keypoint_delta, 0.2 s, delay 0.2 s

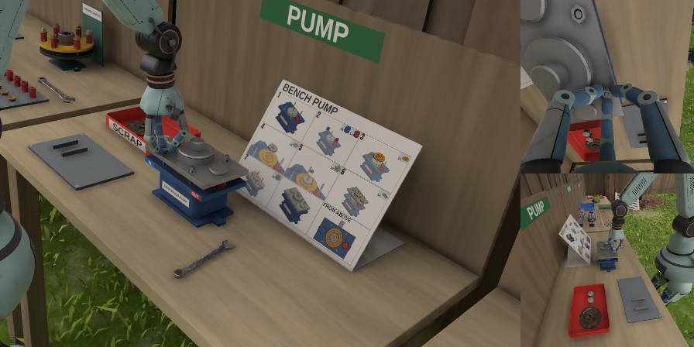R -147 616 1218, 9 100 0, -99 9 7, 14, tips 0 -15 146, 13 8 146, -13 7 146. Base. Camera 758, 6 48 88, 99 -12 0

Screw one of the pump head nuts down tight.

R500502499492501500508499503t500504500i497498500m504498500
